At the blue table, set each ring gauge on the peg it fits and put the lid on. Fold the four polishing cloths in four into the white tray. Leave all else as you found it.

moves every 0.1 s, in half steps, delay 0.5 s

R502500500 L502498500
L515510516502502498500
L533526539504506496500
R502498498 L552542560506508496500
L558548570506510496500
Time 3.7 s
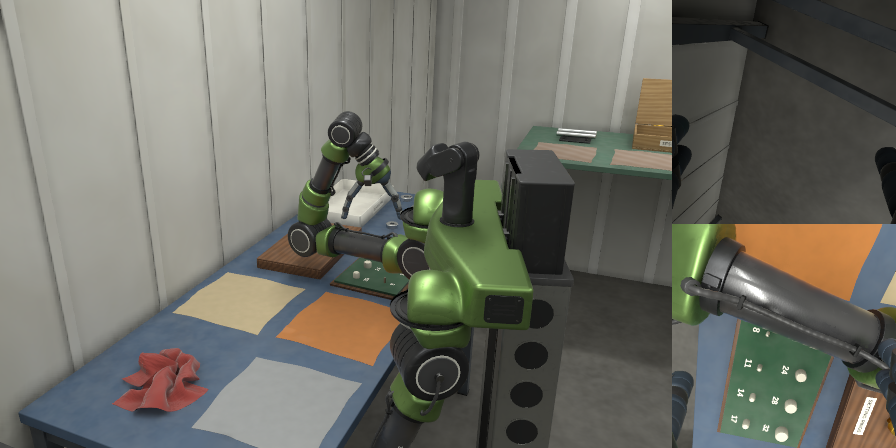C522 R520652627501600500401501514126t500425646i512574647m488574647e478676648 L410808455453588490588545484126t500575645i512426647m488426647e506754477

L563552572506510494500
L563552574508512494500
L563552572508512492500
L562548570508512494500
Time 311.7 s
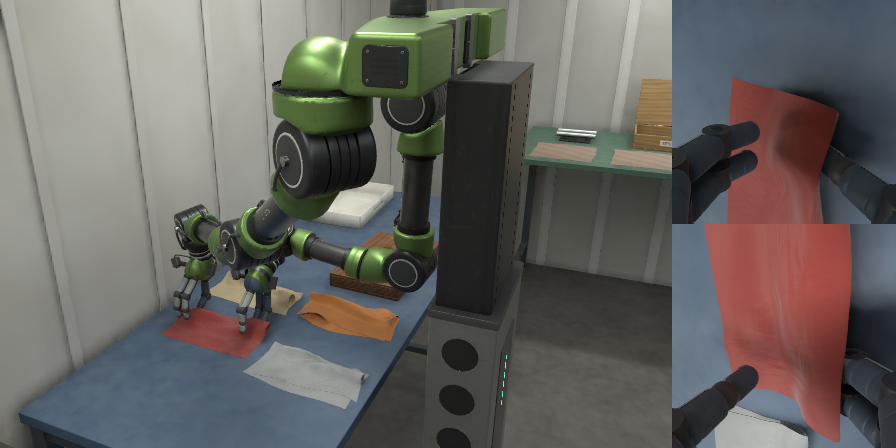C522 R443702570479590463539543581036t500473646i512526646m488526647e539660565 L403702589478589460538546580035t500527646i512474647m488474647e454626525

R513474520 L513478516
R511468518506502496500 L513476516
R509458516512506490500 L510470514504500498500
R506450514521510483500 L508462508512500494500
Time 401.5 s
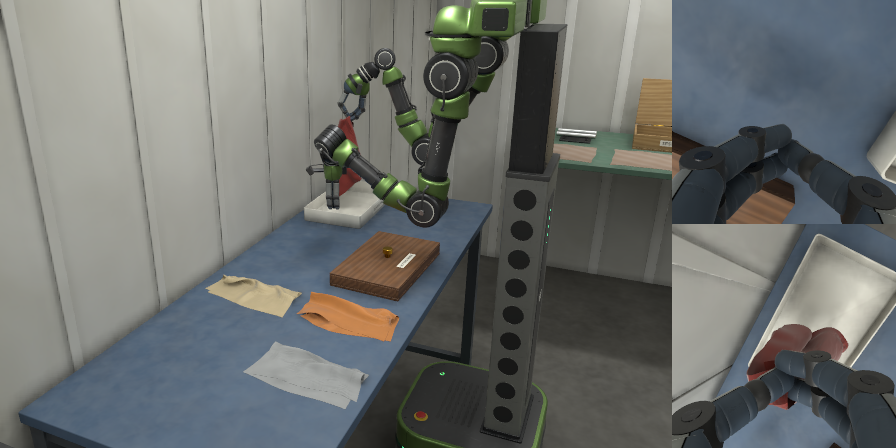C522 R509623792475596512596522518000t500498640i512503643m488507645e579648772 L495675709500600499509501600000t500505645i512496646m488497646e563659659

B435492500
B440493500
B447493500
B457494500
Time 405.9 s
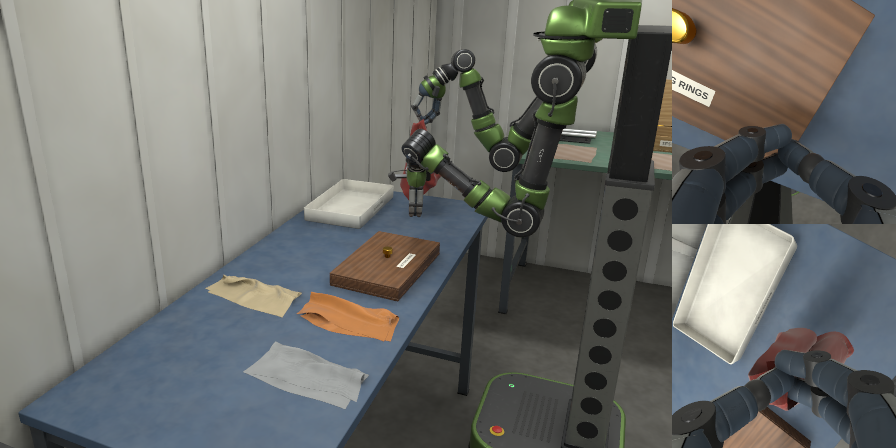C522 R570623773475596512596523518000t500498640i512503643m488507645e640648753 L556675689500600499509501600000t500505645i512496646m488496646e624659640

hold
hold
R491498468502496500500 L481496473500494500500
R480498437502492500500 L462492447500488500500
R471498411504488498500 L445488426500482500500
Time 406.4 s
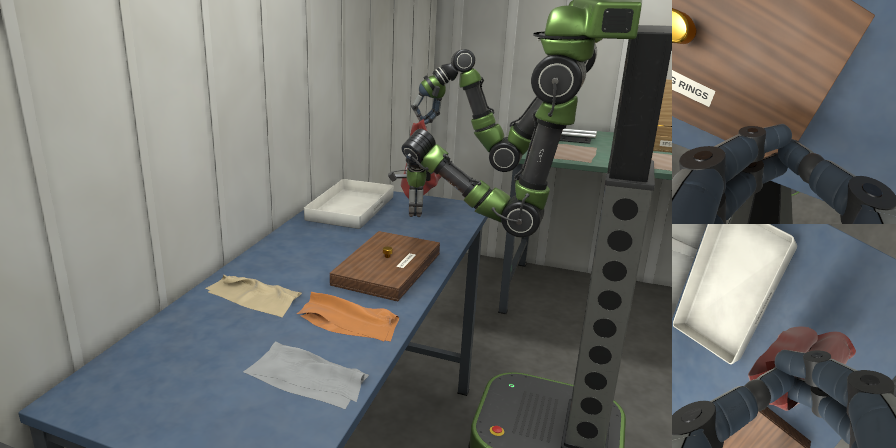C522 R570623773475596512596523518000t500498640i512503643m488507645e640648753 L556675689500600499509501600000t500505645i512496646m488496646e624659640

R471498405504486498500 L443488420500480500500
R471498405504486498500 L441488420500480500500
R471498407504486500500 L443488422498480500500
R471498407502486500500 L443488422498482500500
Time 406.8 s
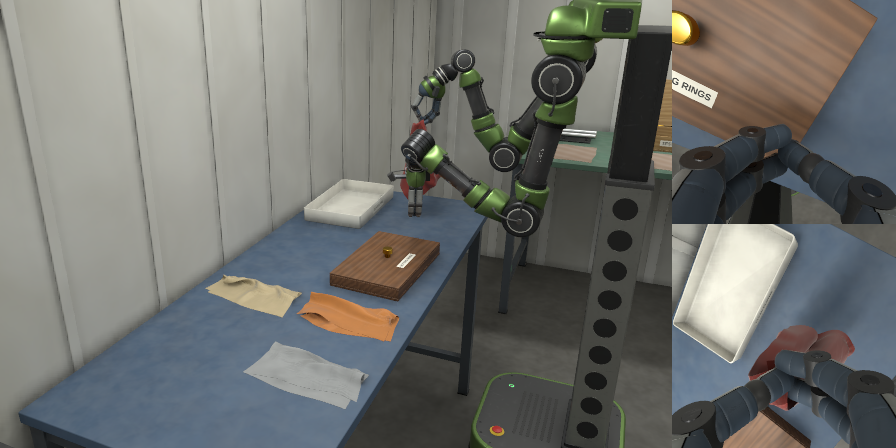C522 R569623771474596512595523520000t500498640i512503643m488507645e640648752 L554674687500600499508501600000t500505645i512496646m488497646e623659640

R473498409502486500500 L445488424498482502500
R473498407502486498500 L447488428500480502500
R473498411504488498500 L452490434498480500500
R477506421504488500500 L462492445498486500500
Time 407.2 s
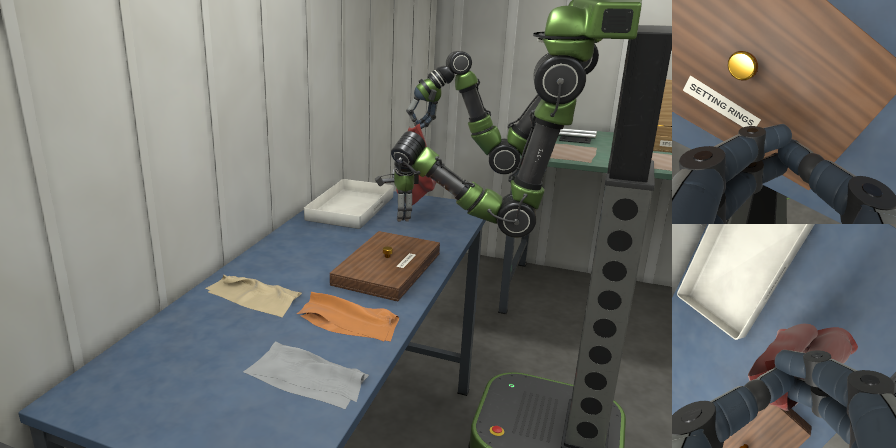C522 R563623755475596513594521527000t500498640i512503643m488507645e636648745 L544673674500600499496501600000t500505645i512496646m488497646e619658639

R484514437502490500500 L473494461498492500500
R497530464498496498500 L487496478
R508542488496502494500 L496496492
R518556513494508494500
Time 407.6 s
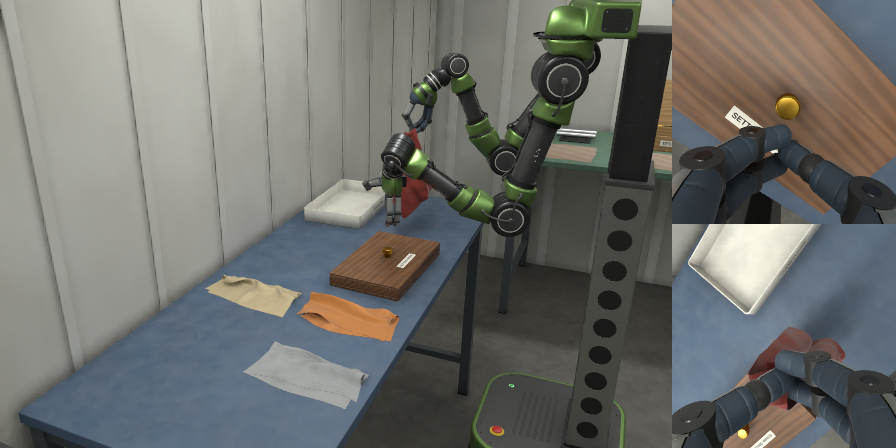C522 R558622739475596513591520536000t500498640i512503643m488507645e633646737 L534671661500600499485501599000t500505645i512496646m488497646e613657637

R525564527494510492500
R527568537494512492500
R529566541494512492500 L502498502
R530562545494512494500 L502498504
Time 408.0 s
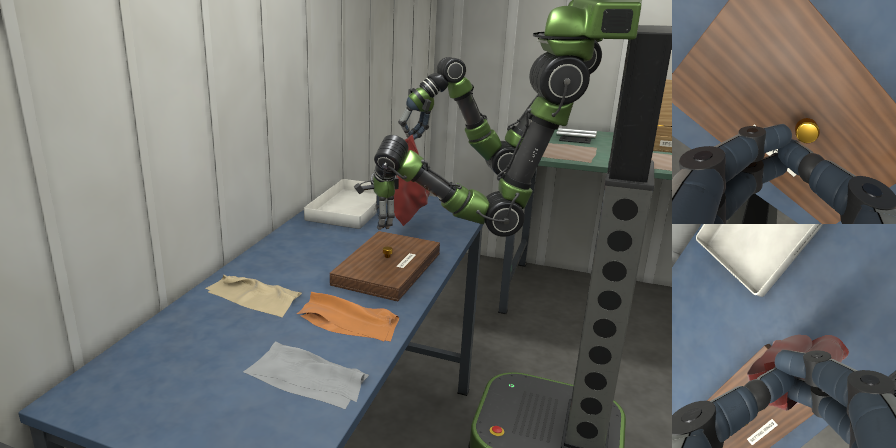C522 R555626729475596512590518540000t500498640i512503643m488507645e632646732 L529670654501600499480501598000t500505645i512496646m488497646e608656635

R530558549496510494500 L504498508
R530556553496510494500 L507500518500502500500
R532554555496510494500 L511502532500506500500
R532554555496512494500 L514504548500510500500
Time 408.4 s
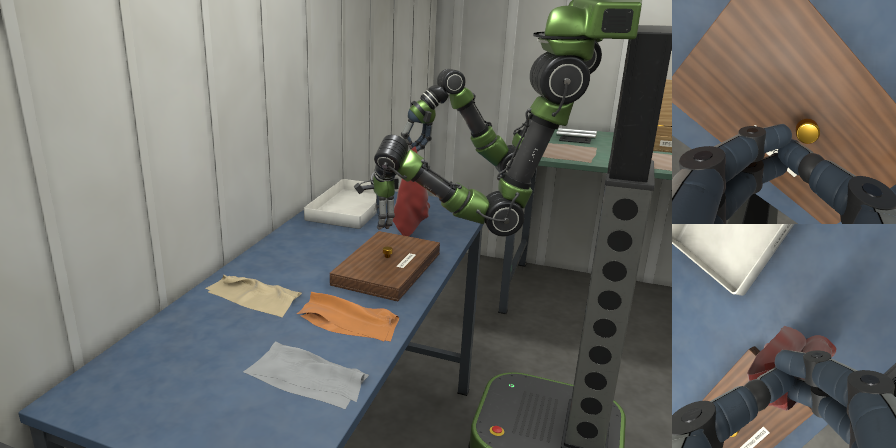C522 R558637733481598510593515534000t500498640i512503643m488507645e640650734 L529670654501600498480502598000t500505645i512496646m488497646e608656635

R532554557498512494500 L516504557500512500500
R530554555498510492500 L516504565500512500500
R530554555496510492500 L516504567500512500500
R530554555496510494500 L516506567502512502500
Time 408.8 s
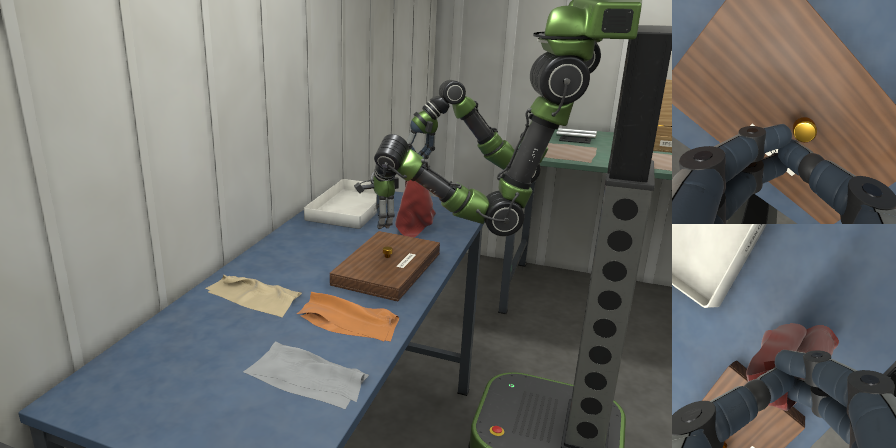C522 R563647741485599508595512527000t500498640i512503643m488507645e649654737 L529670656501600498480502598000t500505645i512496646m488497646e608656636

R530554555496512494500 L516506567502514502500
R532554555498510494500t500510495 L518506567502514500500
R532554555498510494500 L518504567500514500500
R532554555498510494500 L516504567500512500500
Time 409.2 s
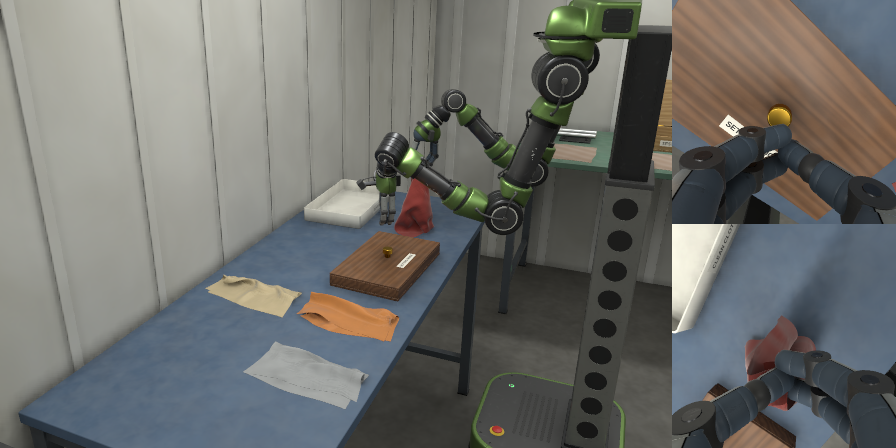C522 R569657751489599507597509521000t500498640i512503643m488507645e657657739 L532671666501600498487502599000t500505645i512496646m488497646e609656638

R530554555496512494500m500487494 L516506567500512500500
R530554555496512492500i500491496 L516506567502512500500
R530554555496512492500 L516506567502514500500
R530552553498510494500 L516506567502514500500
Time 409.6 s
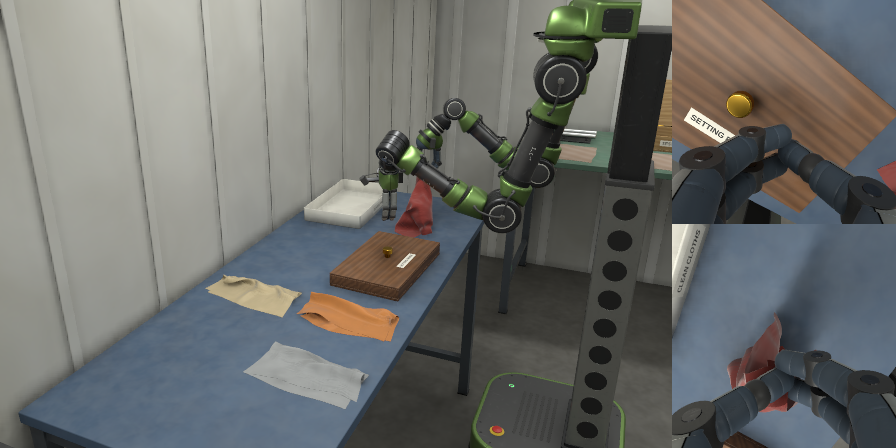C522 R574667760494600505599506514000t500498640i512503643m488507645e664658739 L534672678500600498495502600000t500505645i512496646m488497646e609656641

R530552553498510494500 L516504567500514500500
R530548553498510496500 L516504567500512500500
R528544553498512498500 L518506567500512500500
R528540553500514500500 L518506567502512500500
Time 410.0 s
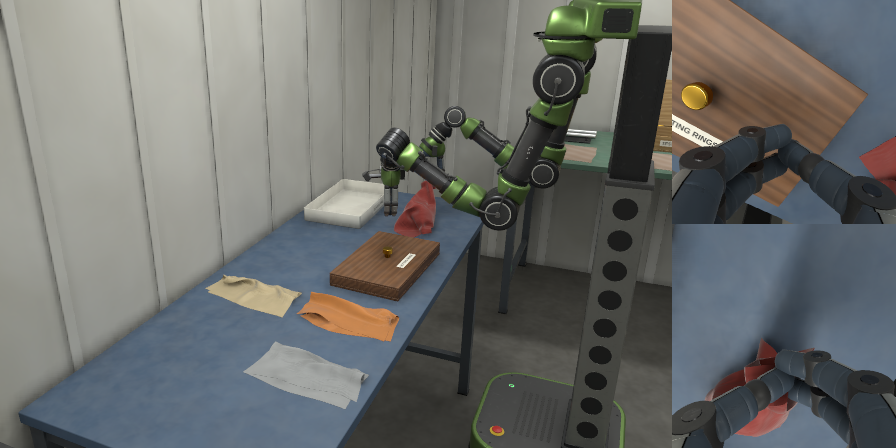C522 R579676770498600502600502507000t500498641i512503643m488507645e669659740 L537674690500600498502502600000t500505645i512496646m488497646e609655644

R528538551502514500500m500487494 L518506565502514500500
R530536551502514500500 L516504565502514502500
R528536551502514500500 L516506565500514500500
R528536551500514500500 L516504567500512500500
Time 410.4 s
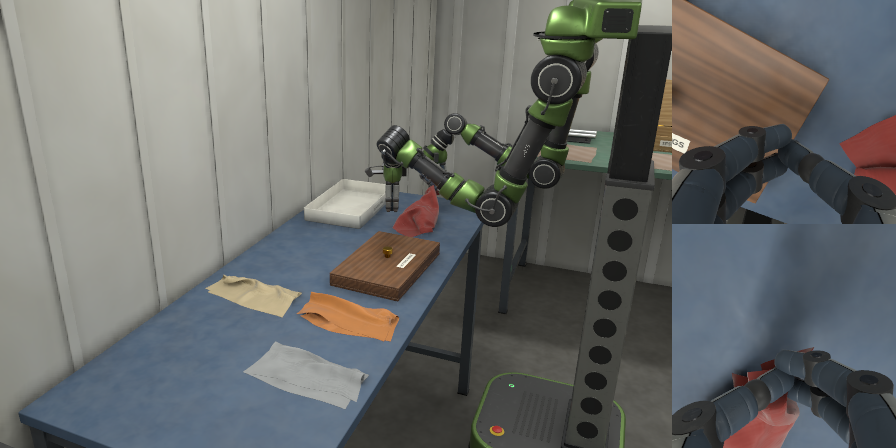C522 R584685779501600500600499501000t500498641i512503643m488507645e671659740 L540675702500600498511502599000t500505645i512496646m488497646e608655648

R528536551500514500500 L516506567500512500500
R528536551500512500500 L516506567502512500500
R526534547502512500500 L516506561502512500500
R519524531 L511502542502510500500
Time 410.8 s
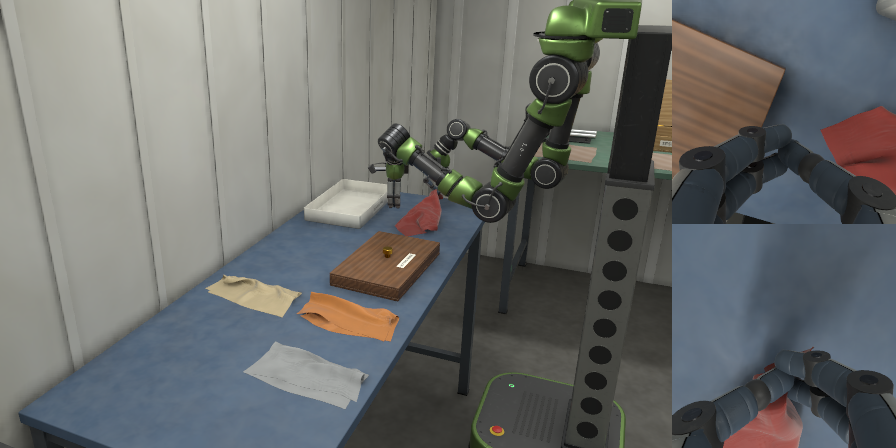C522 R589692788502600500600498493000t500498641i512503643m488507645e674659740 L542676713500600498519502598000t500505645i512496646m488497646e606653653

R511510516 L507500522
hold
hold
hold
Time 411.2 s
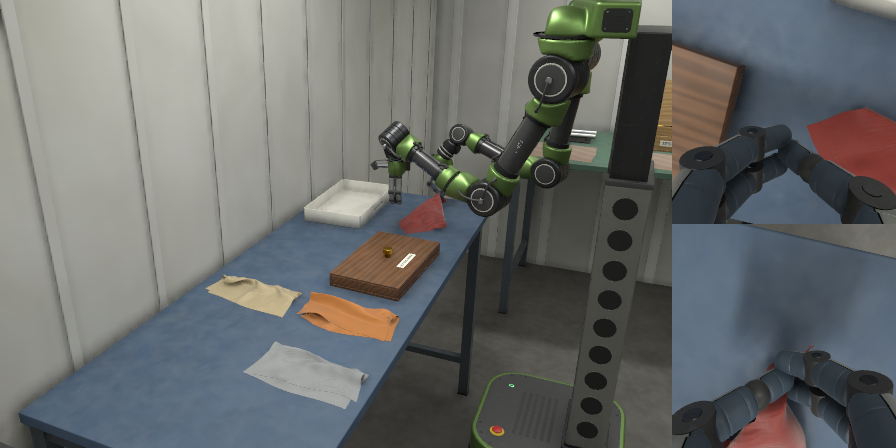C522 R593699797502600499599498485000t500498641i512503643m488507645e674659740 L545677725500600498526502597000t500505645i512496646m488497646e604651658

R513494484500488500500 L500498512i500501500m500501500
R527492471500476500500 L501500530500504500500t500502500i500498500m500498500
R539490461500468500500 L501500542t500511501i500489501m500489501
R541488459500464500500 L502500546500506502500t500505501i500495500m500495500
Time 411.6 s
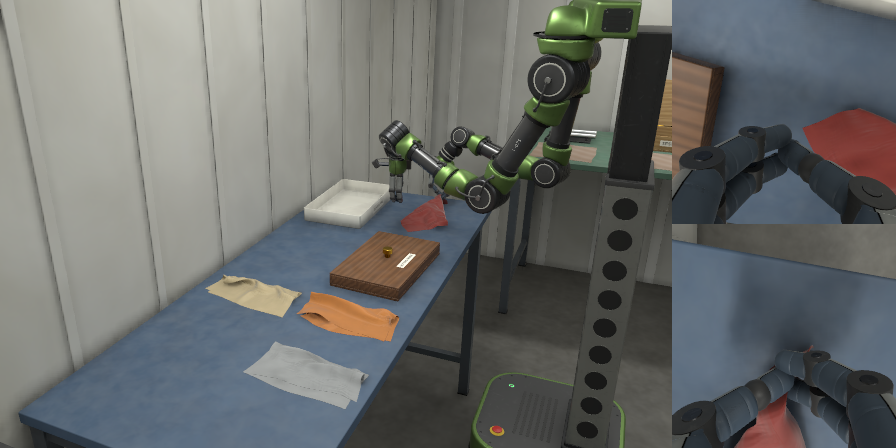C522 R595701801502600500598498482000t500498641i512503643m488507645e675659740 L546678730500600499529501596000t500505645i512496646m488497646e604650661

R541490457500464500500 L502500544500506502500t500511500i500488500m500488500
R538492455498464500500 L502500546t500503500i500496500m500496500
R536494453498466500500t500511495 L502502546500506500500t500511500i500489500m500489500
R536496453498468500500 L500502546t500504500i500496500m500496500
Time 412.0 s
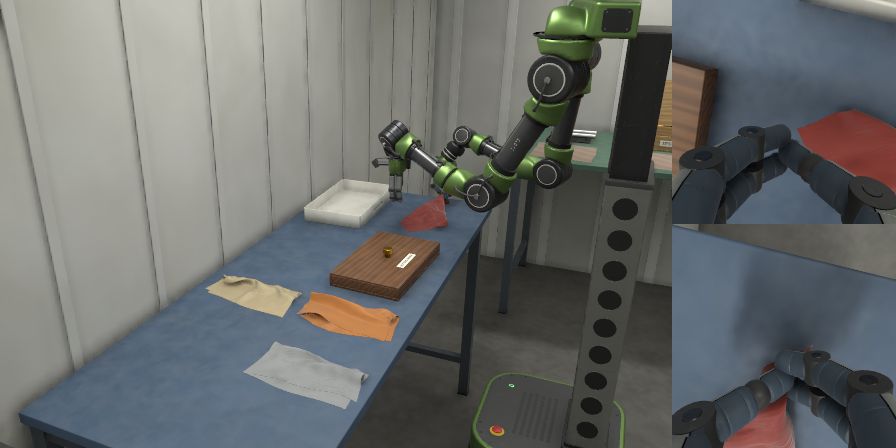C522 R597700798502600500600498490000t500498641i512503643m488507645e676659739 L546678733500600499530501595000t500505645i512496646m488496646e603650662

R534498453500470500500 L500500546502506500500t500511500i500489500m500489500
R534498451500470500500m500486493 L500500544502506500500t500503500i500496500m500496500
R534498451500470500500t500511494 L502500544502506500500t500511500i500489500m500489500
R532498453500472498500i500490495 L501500542500506500500t500510500i500490500m500490500
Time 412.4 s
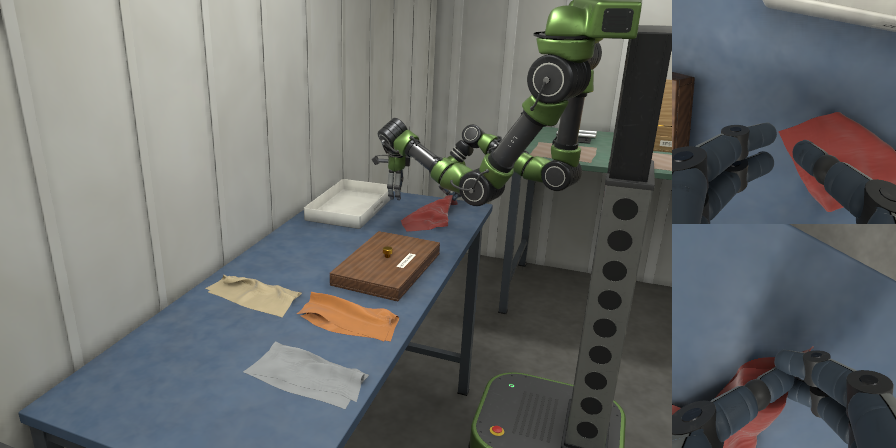C522 R604699791501600501599499512000t500498641i512503643m488507645e682660734 L546678741499600498533502594012t500515645i512486646m488486646e601647667

R523498467500480500500 L503500528i500491500m500491500
R511500482 L500498514
Lt500502500
hold
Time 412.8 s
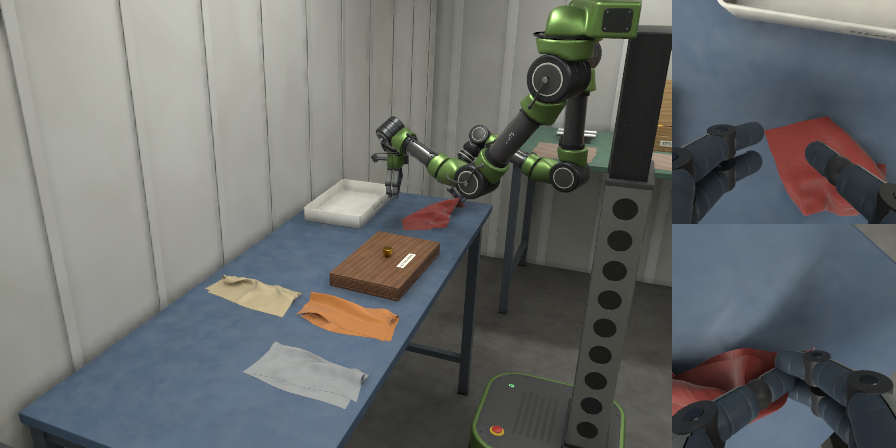C522 R610699782501600501595499530000t500498641i512503644m488507646e687659729 L546679749500600498536502593030t500524645i512477647m488477647e598643672

hold
hold
Rt500504498i500496498m500492496
Rt500492502i500508501m500503499
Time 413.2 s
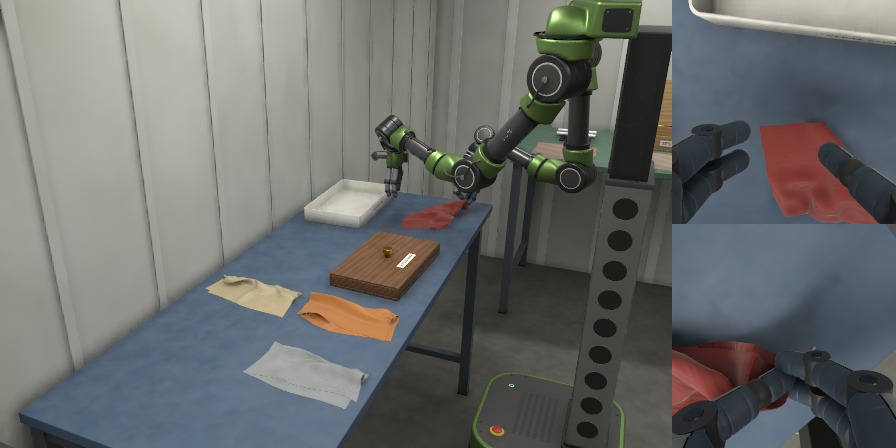C522 R613699777501600501591499540000t500498641i512503644m488507646e691659726 L546679754500600498538502592049t500533645i512468647m488468647e597641676

Rt500483504i500515503m500511501
Rt500481505i500515503m500513501
Rt500486503
Rt500494501m500505500
Rt500499500m500501500
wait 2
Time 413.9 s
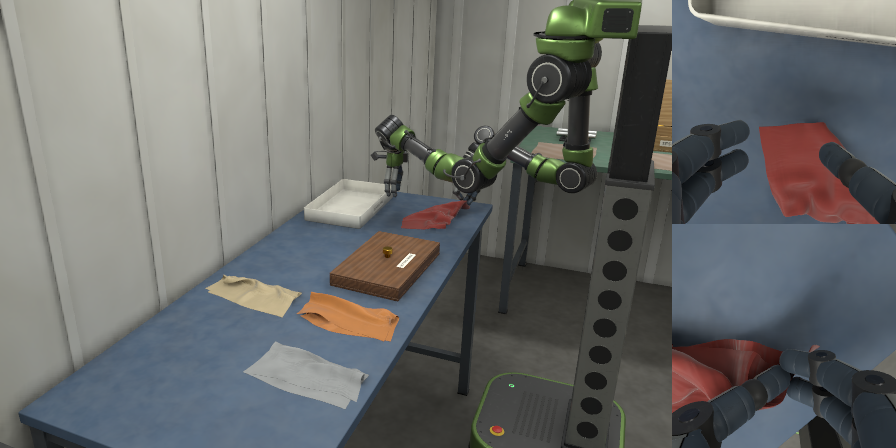C522 R613699777501600501591499540000t500492643i512509645m488510645e691659726 L546679754500600498538502592049t500534645i512467647m488467647e597641676

R502482502 L506504494t500498500i500502500m500502500
R500466506 L508510490502498500500t500493499i500506499m500505499
R500454508 L510514488500496500500t500499500i500501500m500501500
R498454508t500501500i500499500 L510514486t500493499i500506499m500506499
R492460506500498498500m500499500 L510514486500496500500t500498500i500503500m500503500
R484466505500494498500t500503500i500497500m500497500 L512514486t500497500
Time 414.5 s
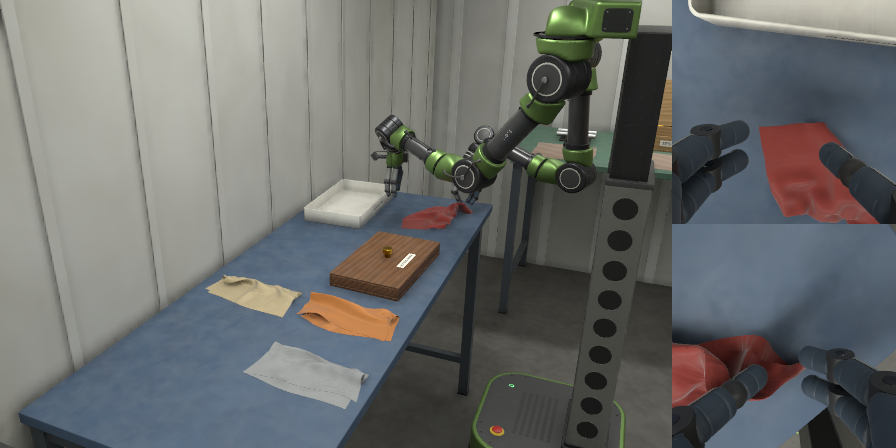C522 R613699777501600501591499540023t500479646i512519647m488519646e691659726 L546679754500600498538502592049t500534645i512467647m488467647e597641676

R470474501500486500500t500505498i500496498m500496499 L512514486500496500500t500491498i500507499m500507499
R460482497500478500500t500503500i500496500m500497500 L510514486t500496501i500504501m500504501
R450490494500472500500t500503499i500497499m500498499 L510514486500496502500t500497501i500504501m500504501
R446496494500470500500t500507497i500494498m500495498 L510516486t500498501i500503501m500503501
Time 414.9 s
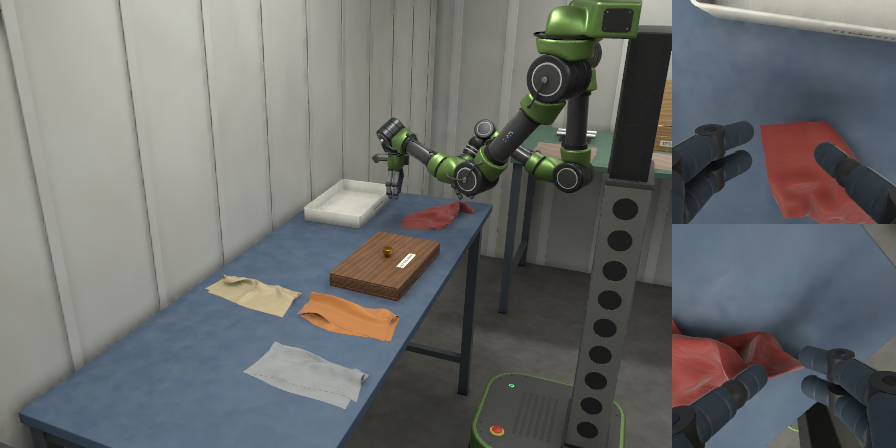C522 R613692779501600501591499540022t500480646i512519647m488519646e689659727 L547681753500600498537502593042t500530645i512471646m488470646e598642675

R444498492500470500500t500504500i500496500m500496500 L512516486500496500500t500496500i500505500m500505500
R444498492500470500500t500502501m500498501 L510514488t500496499i500504499m500504499
R444500490500470500500i500498501m500499501 L512514486500496500500t500497500i500503500m500503500
R448504492498470500500t500502501i500497501m500497501 L510514486t500498499i500503499m500502499
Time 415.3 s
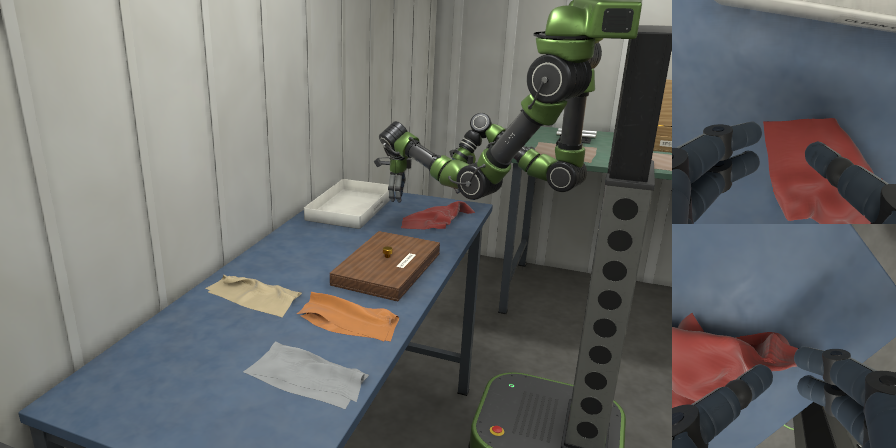C522 R609688780501600501588498547015t500484645i512515646m488516646e684660732 L549684751500600498535502594029t500522644i512477646m488477646e600644672

R456510490498474502500t500503501i500496501m500496501 L512514486500496500500t500492497i500507498m500507498
R464514489500480502500t500504500i500496500m500496500 L510514486t500496500i500505500m500504500
R474520487500484502500t500505500i500495500m500495500 L512514486500496500500m500503501
R480524489500488500500t500502499i500498499m500498499 L510514486t500500502i500502501m500502501
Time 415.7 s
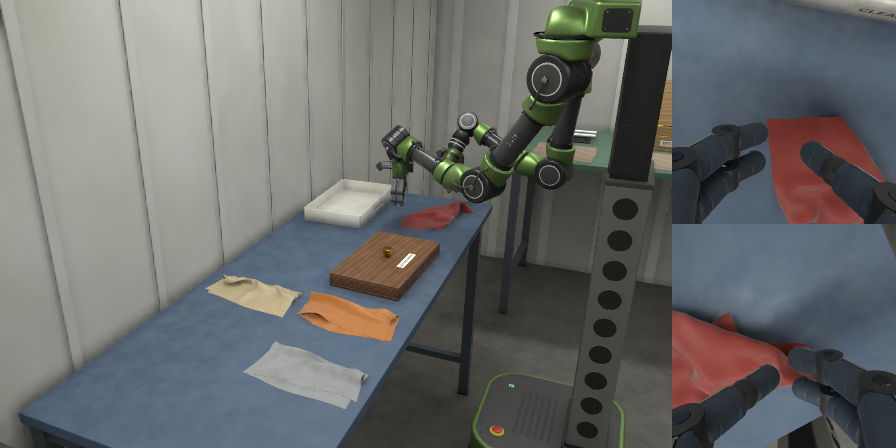C522 R599687779501600501579498562007t500488644i512511646m488513646e676659738 L550686749499600498533502594022t500520645i512481647m488481647e602646670

R484526489500488500500t500507497i500494498m500494498 L510514486502496500500t500498501i500504500m500504500
R486526488500490500500t500513493i500489495m500489495 L510514488t500497500i500504500m500505500
R492518490t500519490i500484493m500484493 L508510490t500496500i500504500m500504500
R496510494500496500500t500514493i500487494m500488495 Lt500496500i500504500m500504500
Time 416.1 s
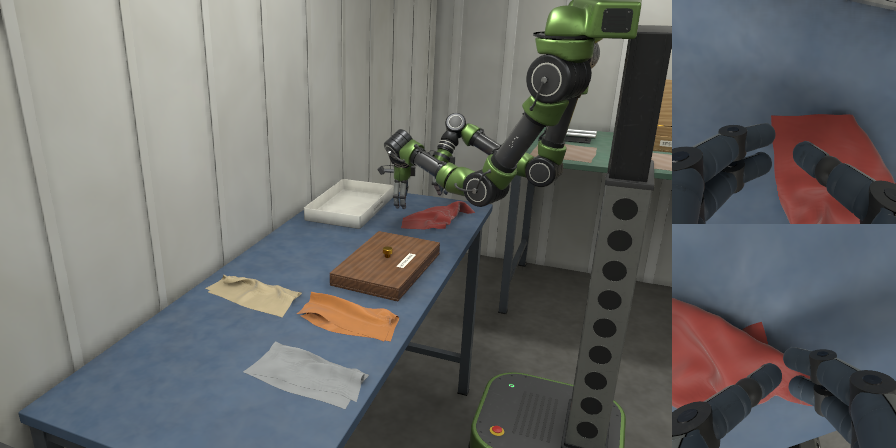C522 R590689778501600501568499574001t500490646i512508647m488510647e670659743 L552689746500600498531502595011t500514643i512486645m488485645e604648668

Rt500507497i500493497m500495498 Lt500496500i500504500m500505500
Rt500500501i500499499m500499500 Lt500496500i500504500
R502498498t500498501i500501500m500502501 Lt500496500i500503500m500504500
R502498498500502502500 L502500498t500495498i500504498m500504498
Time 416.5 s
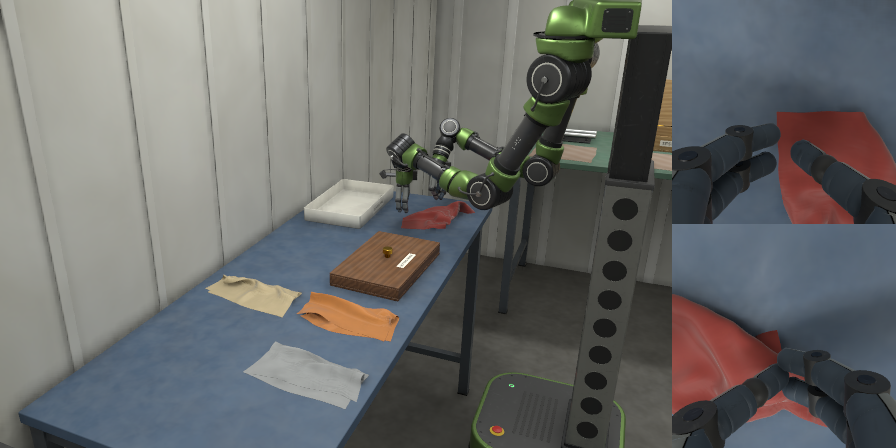C522 R587693776501600501562498578000t500496643i512503646m488504645e668658743 L553692744500600499529501596007t500513645i512489646m488489646e606650665

R498506502500514502500 L504506500t500488494i500510496m500510496
R496514506500526500500 L506514502t500481489i500516492m500515492
R492522508500536500500m500499500 L508520504t500488493i500511495m500510495
R492522508500538500500 L508524504t500495498i500504498m500504498
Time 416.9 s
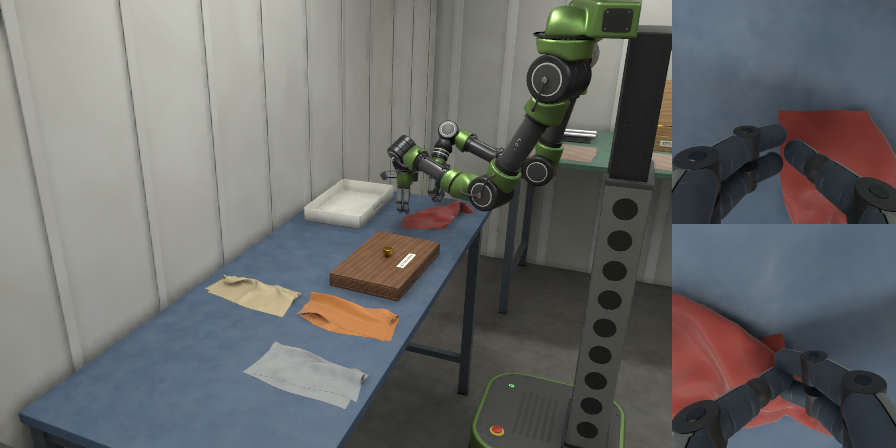C522 R586695775501600501561498580000t500497644i512503646m488503645e667658743 L554693744500600499529501596000t500508645i512494646m488493647e607650665

R492524508500540500500 L508524504t500502502i500499501m500499501
R492522508502540500500i500499500 L508524502t500502501m500499501
R492522506502540500500 L508522502
R494520504502536502500i500498500 L508524502
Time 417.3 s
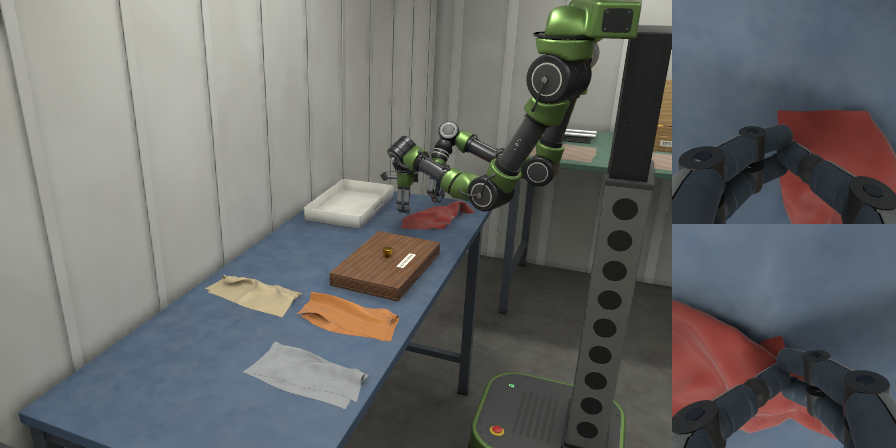C522 R586696776501600501566499575000t500495644i512504646m488505646e668658743 L554694744500600499529501596000t500503643i512498645m488498645e607650665

R496516498500528502500t500501500i500498499m500499499 L508522504t500499500
R500514494500518502500t500508497i500493497m500494497 L508522504
R502508488t500515492i500487493m500488494 L506520504i500501500m500501500
R505506484t500517490i500485492m500486493 L506518502i500501499m500501499
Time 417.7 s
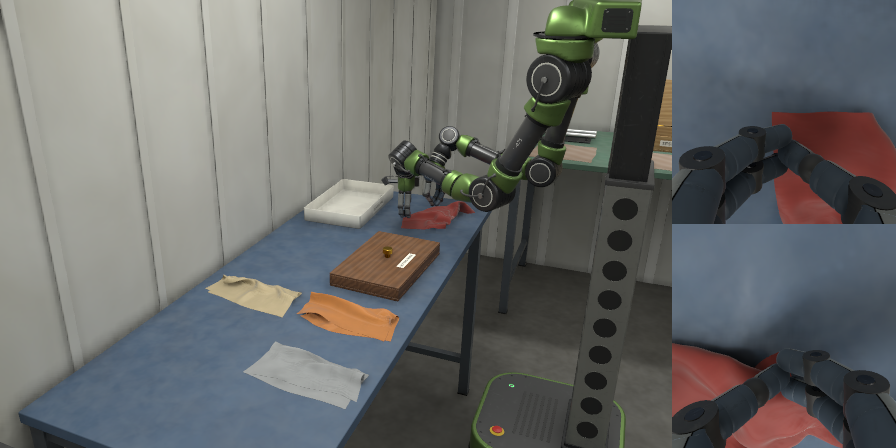C522 R584700778502600500582498558000t500495644i512504646m488504646e670659742 L555698745500600499529501596000t500505644i512496646m488496646e608650665

R505504482t500516490 L504514500i500502499
R507506482t500515491 L504510500t500498499
R506506486 L502508498
R504506490 L502508500
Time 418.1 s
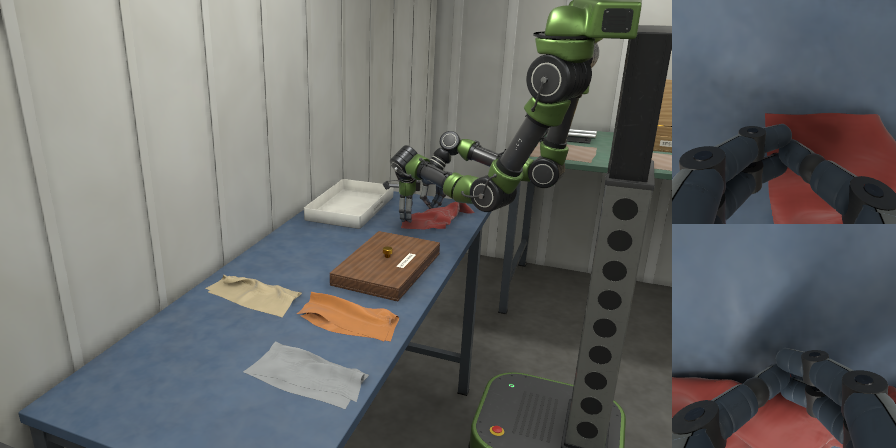C522 R583704778501600500591499542000t500496644i512503646m488504646e671659741 L556702746500600499529501596000t500505644i512496646m488496646e609651665

R502508494 L502508498t500499500
R502508496 L502506498
R502506498 L502504498t500496499i500504499m500504499
Lt500488494i500510496m500510496
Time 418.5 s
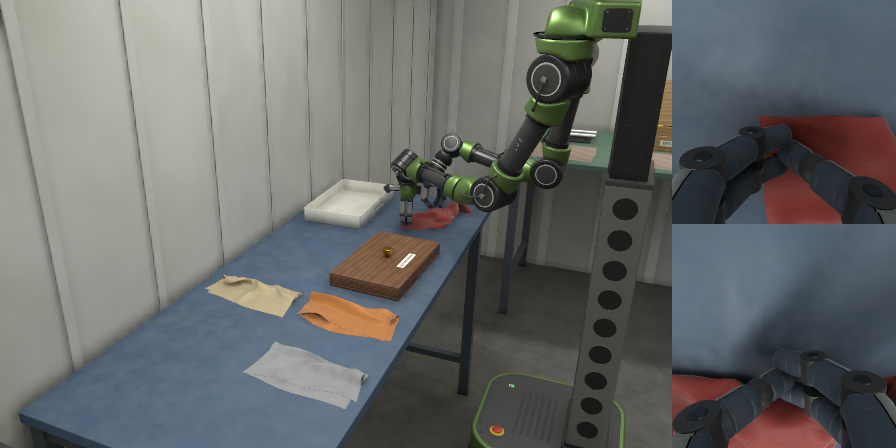C522 R584705776501600501591499541000t500499642i512502645m488502645e673659739 L557705746500600499529501596000t500505645i512497646m488496646e609651665

Lt500482489i500515492m500515492
hold
hold
Lm500513494
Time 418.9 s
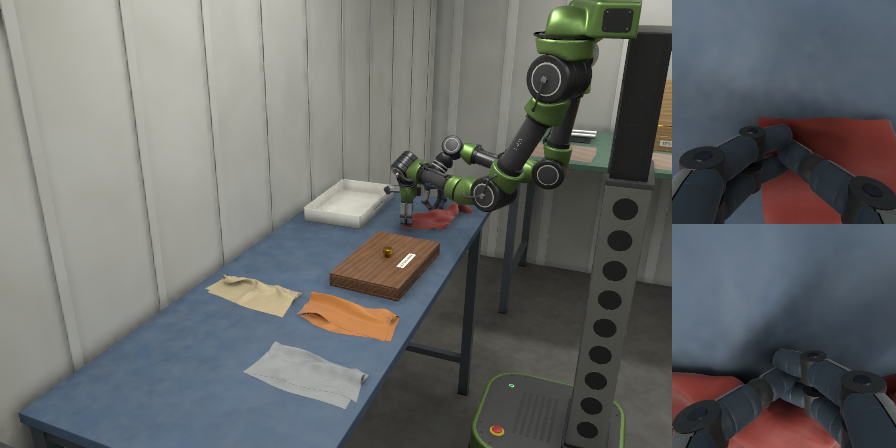C522 R584706774501600501591499541000t500499642i512502645m488502645e674659739 L557706746500600499529501596000t500505644i512497646m488496646e609651665

R500498500 Lt500485492
R496498510
R491498522500496500500
R487498530500494500500
